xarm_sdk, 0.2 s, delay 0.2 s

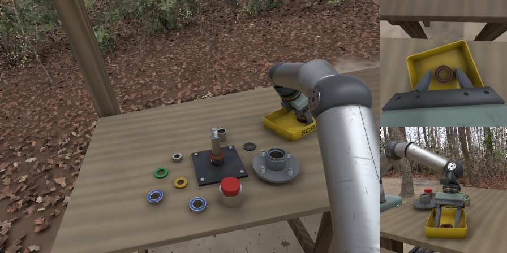R 725 -268 20, 8 -50 -86, -99 -16 0, 60. Base. Camera -8 187 539, 84 -3 -54, -12 -98 -13
arm.set_servo_cartesian([724.7, -268.2, 19.9, -179.8, -30.2, -81.2])
arm.set_gripper_position(462)
base.move(0.0, 0.0, 0.0)

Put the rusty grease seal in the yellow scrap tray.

arm.set_servo_cartesian([722.3, -261.2, 46.8, -179.8, -30.2, -82.1])
base.move(0.0, 0.1, 0.0)
